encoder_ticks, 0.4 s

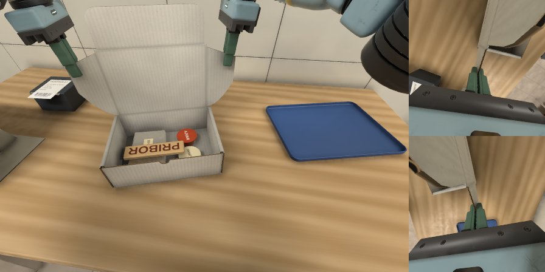R joints 143 12 -93 41 109 -103 -58, 660 -148 1013, -3 12 -99, 100 -1 -4, 2. L joints 139 17 -83 41 99 -107 -64, 666 198 1012, -4 -12 -99, -100 2 3, 2. Torso joints 297. Base. Head -10 45. Camera 227 -14 1200, 70 -12 -71, -17 -98 0
3673,2190,989,2518,3286,881,1392,2,3632,2238,1102,2510,3170,829,1324,2,297,0,0,2048,1934,2560

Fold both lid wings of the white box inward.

3680,2226,986,2604,3288,906,1559,0,3640,2279,1083,2603,3194,853,1497,0,298,0,0,2048,1933,2560
